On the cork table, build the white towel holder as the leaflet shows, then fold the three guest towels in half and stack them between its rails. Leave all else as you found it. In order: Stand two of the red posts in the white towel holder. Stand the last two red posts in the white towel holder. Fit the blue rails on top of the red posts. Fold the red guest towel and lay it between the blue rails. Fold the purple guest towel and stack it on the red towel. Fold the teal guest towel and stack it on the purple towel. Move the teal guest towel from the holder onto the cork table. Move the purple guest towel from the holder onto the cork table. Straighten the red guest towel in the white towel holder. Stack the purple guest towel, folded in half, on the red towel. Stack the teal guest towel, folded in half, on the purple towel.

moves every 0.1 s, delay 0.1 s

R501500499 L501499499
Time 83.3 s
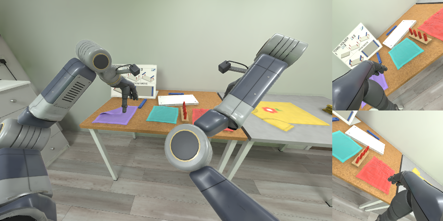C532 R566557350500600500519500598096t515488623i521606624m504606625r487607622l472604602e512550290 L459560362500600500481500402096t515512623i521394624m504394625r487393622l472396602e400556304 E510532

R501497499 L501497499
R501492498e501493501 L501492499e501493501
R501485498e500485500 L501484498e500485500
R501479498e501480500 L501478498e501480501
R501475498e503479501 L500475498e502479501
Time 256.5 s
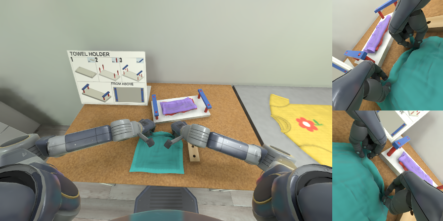C552 R512639315501600498461502592000t516541622i516556624m506545563r490543556l478542551e597607275 L477639318499600498447497415000t516449618i515436623m506456569r490460561l479460555e387588279 E500552

Rt500511496i502488496 Lt503479489i505528488m500500497r500499497l500499498
Rt500506498i500491497 L500501498t503478488i505529487m500500497l500499498
Rt500503499i500494498 Lt504478488m500500497l500499498
R500502498t500501500i500496499 Lm500499498r500499499
Rt500500501i500498500m500500502r500500501l501499501 Lt503479488m500499498l500499499
Rt500499501i500499500m500499503r500499503l501499502 Lt502480488i503529487r499499499
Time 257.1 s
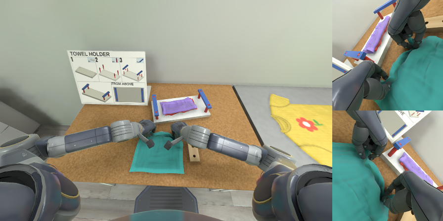C552 R512639314500600499461501592000t515541623i516557624m506545563r490543556l478542551e597607275 L478639317499600498447498415000t517447619i517434624m506456563r490459557l478459551e387588278 E500552

Rt501503499i501496499m500499504r500499503l501499503 Lt501485492i502524491r499499499
R500501498t501507497i502491497m500500501r500500501l500500501 L500500499t500490495i501519493
Rt501508497m500501499r500501499l500500499 L500499499t500493497i501516495r500499499
Rm500501498r500501498 Lt501495498i502514496
Rm500501498r500501498l500501498 Lt500496499i501512497
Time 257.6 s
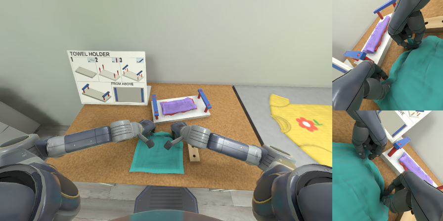C552 R512639314500600499461502592000t516542623i517557625m507545565r490543558l478541552e597607275 L478639317499600498447497416000t516448620i516434625m506455563r490458556l478458551e387588278 E500552

R500500498m500500498 Lt500497499i501511497r500499500
R500496498500499500500 L500496499i501510497
R500487498501499500500e500495507 L500488499502500499500t500498499
R500480499502500500500i501491497e499494510 L500481499t500498500
R500478499r500500499e497495510 L500479499501500499500i501509498
R500483499e497496509 L501483499
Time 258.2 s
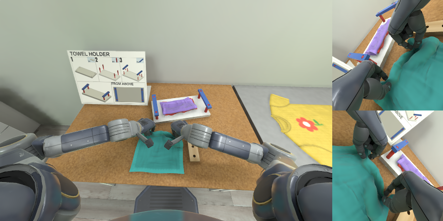C552 R512634314500600500460500592000t516542623i517556625m507545563r490543556l478542551e597606277 L477635317500600499447499415000t516449621i515435625m506455563r490457556l478458551e386587279 E500552

R500492499
R500498499 L500498499t501496499i502510498
hold
Li501510497
Li501510497
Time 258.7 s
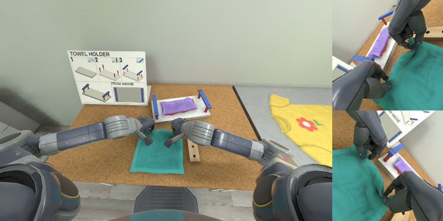C552 R512630314501600500460500592000t516542623i517556625m507545563r490543556l478542551e596605280 L478630317500600500446500416000t516450622i516435625m506455562r490457556l478458551e386585280 E500552

hold
Lt500495498
hold
hold
R503490500 L502490499500499500500
R507479501t500506498i501492497 L505478499500498500500t500496499i501509497
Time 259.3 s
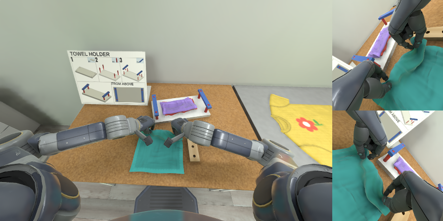C552 R512630314501600500460500592000t516542623i517556625m507545563r490543556l478542551e596605280 L478630317500600500446500416000t516450622i515435625m506455562r490457556l478458551e386585280 E500552

R510467502500499500500 L509466500501497500500t500497499
R513457502500498500500t500505498i501493497e504480516 L512457500501497501500i501508497e514480531
R514451503500498500500i501493498e505475520 L513452500500496501500i501508498e518473535
R515450503500498500500e504472519 L513450500499496500500t500497499e520470533
R515450504500498500500i501494498e510463518 L513450501500496500500i501507498e521469530
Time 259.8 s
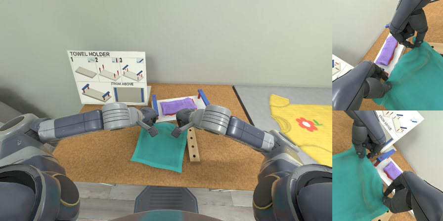C552 R518611316500600500459500591000t516541623i517556624m507545563r490543556l478542551e598597287 L482611317500600500451500413000t515450622i515435625m506455562r490457556l478458551e392576292 E500552

R514450506500498500500e515453514 L513450502500496500500e523467527
R514451511499498500500t500505499e518448507 L514451507500496500500e523467524
R515453517499497500500e513458503 L514453513500496500500e522467519
R514458525500497500500e506472503 L513458520500496500500e521471514
R513464532500497500500e501481504 L512463527500495500500e519476511
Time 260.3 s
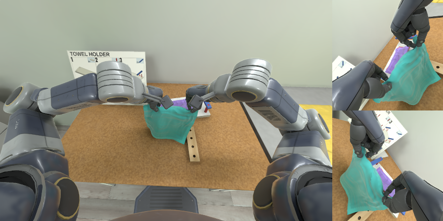C552 R526584321500600500455500589000t516541623i517555624m507545563r490543556l478542551e605573293 L490584321500600500458500409000t515451623i515435625m506455562r490457556l478458551e404558306 E500552

R511471539500496500500e497486506 L510471533500494500500e517482509
R509478544500496500500e494490508 L508479537500494500500e515487507
R507486547500496500500e492493509 L506487541501494500500e514493506
R506492548501496500500e490495510 L505491543501495500500e514496506
R506496549501497500500e488496511 L504496543501495500500e512497505
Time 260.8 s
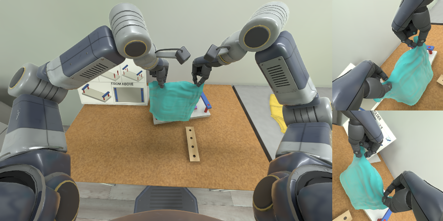C552 R532569343500600499448501585000t516541624i517555624m507545563r490543556l478542551e602565296 L495570340500600499468499405000t515451623i515435625m506455562r490457556l478458551e414548311 E500552

R505499549501498500500e485495513 L504499544501495499500e515498506
R504500549501497500500t500505498 L503499544501495499500e515500506
R504500549501497500500e477496517 L503500543501495500500e517499506
R504500548501498500500 L503500542501495500500e520497506
R503501545501498499500t499500502i499500502m500499511r500497510l501497509 L503500540501495500500
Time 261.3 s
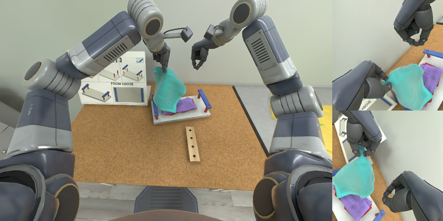C552 R535568371500600499443500582000t515542623i517554624m507545563r490543556l478542551e593562304 L498569364500600499477499403000t515451623i515435625m506455562r490457556l478458551e423547314 E500552

R503501536501498499500 L502500532501496500500
R502500525t500502501i500498501 L501500522501497500500
R500499512t501504499i501496499l500500502 L500499510
R499499502t501509497i501491497m500500499r500500499l500500499
Ri501491497m500500497r500500497l501500497
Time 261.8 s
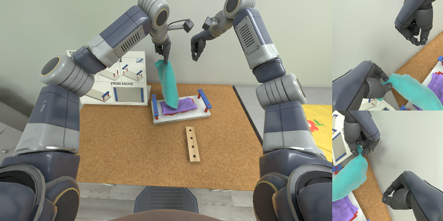C552 R537568388500600499441501580000t515542625i516554626m507544574r490540566l479539560e583557309 L499569379500600499483499401000t515451623i515435625m506455562r490457556l478458551e431545315 E500552

Rt501506498i501494498
Rm500500497r500500497l501500497
Rt501505498i501495498m500500497r500501498l500501498
hold
Rt501505498i501496499r500501499
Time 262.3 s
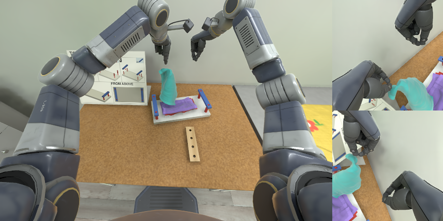C552 R537568388500600500441500581000t515542625i516553626m507544569r490540562l479539556e584557309 L499569379500600500483500401000t515451623i515435625m506455562r490457556l478458551e431546315 E500552

Lt501497499
R500502497t500498500i500501500m500500501 L500502497t501503501i501502500m500500502r500501501l501501501
R500506496t500482501i499516501m500500503r500500502l500500502 L500506496t500521503i500491501m500501505r500500503l501502503
R500508495t500469501i498530501m500500505r500499505l500498503 L500508495t500534503i500481501m500501509r500502508l500501505
R500508495t500468499i499530499m500500505 L500508495t499536500i499480500m500501505r500502505l501502507
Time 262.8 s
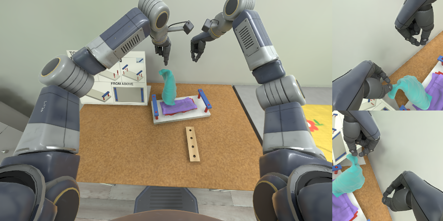C552 R537570388500600500441500581000t515538625i516557626m507544569r490541561l479540556e584558309 L499570379500600500483500401000t516457624i516434625m506456565r490457557l479459552e431546316 E500552

R500509495i499519498m500500502r500500502l500500502 L500509495m500500506r500501503l500501505
R500509495t500491499m500500501r500500501l500500501 L500509495m500500504r500500502l501501503
R500509495i500502500l500501501 L500509495i500498500r500500502
R501509495 L500509495r500500502
R501509495t500501500i500499500 L500509495r500500502
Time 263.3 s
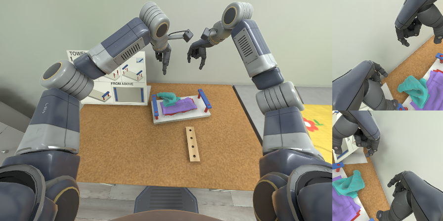C552 R537575385500600500441500581044t515507624i515587625m507543574r491540566l479539559e587563308 L500575377500600500483500401042t515492624i515414625m506457574r490459564l479461559e429550316 E500552

R500509495 L500509495
R500509495 L500508495r500501501
R500508495 L500508495
R500505496 L500506496
L500502498
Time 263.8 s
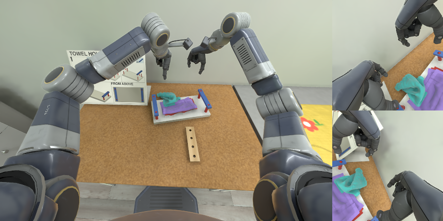C552 R538580383500600500441500581042t515507624i515586625m507543574r491540566l479539559e589567306 L500580375500600500483500401043t515493624i515414625m506457574r490460566l479461559e427553316 E500552

R499500499
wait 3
R499499498
L499498499
hold
hold
